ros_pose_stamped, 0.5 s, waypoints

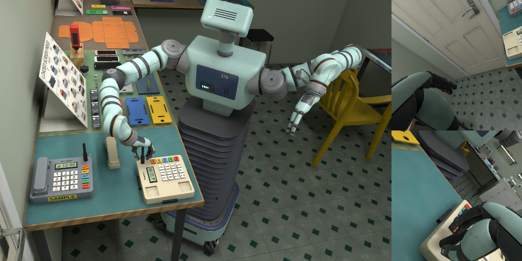R 522 -125 62, 0 1 -100, -71 70 1, 23, tips 13 23 105, 20 60 105, 6 57 106. L 379 360 312, 0 0 -100, -98 19 0, 81, tips 13 10 103, 18 -89 104, 3 -90 105. Base. Camera 1341 328 933, -75 -24 -61, -38 92 11
right_pose: {position: {x: 0.5225, y: -0.1248, z: 0.0619}, orientation: {x: -0.385, y: 0.923, z: 0.004, w: 0.002}}
right_gripper: {position: 0.0231}
right_thumb: {thumb_x: 0.0126, thumb_y: 0.0227, thumb_z: 0.1045}
right_index: {index_x: 0.0201, index_y: 0.0595, index_z: 0.1052}
right_middle: {middle_x: 0.0057, middle_y: 0.0573, middle_z: 0.1056}
left_pose: {position: {x: 0.3785, y: 0.3602, z: 0.3124}, orientation: {x: -0.635, y: 0.773, z: 0.000, w: 0.002}}
left_gripper: {position: 0.0806}
left_thumb: {thumb_x: 0.0127, thumb_y: 0.0103, thumb_z: 0.1033}
left_index: {index_x: 0.0178, index_y: -0.0890, index_z: 0.1043}
left_middle: {middle_x: 0.0034, middle_y: -0.0895, middle_z: 0.1052}
base: {forward: 0.0000, left: 0.0000, turn_left: 0.000}

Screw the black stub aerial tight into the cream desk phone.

right_pose: {position: {x: 0.5235, y: -0.1217, z: 0.0630}, orientation: {x: -0.817, y: 0.577, z: 0.000, w: 0.003}}
right_gripper: {position: 0.0215}
right_thumb: {thumb_x: 0.0125, thumb_y: 0.0224, thumb_z: 0.1046}
right_index: {index_x: 0.0204, index_y: 0.0567, index_z: 0.1054}
right_middle: {middle_x: 0.0058, middle_y: 0.0566, middle_z: 0.1057}
left_pose: {position: {x: 0.3781, y: 0.3609, z: 0.3124}, orientation: {x: -0.635, y: 0.773, z: 0.000, w: 0.002}}
base: {forward: -0.0002, left: -0.0001, turn_left: 0.000}
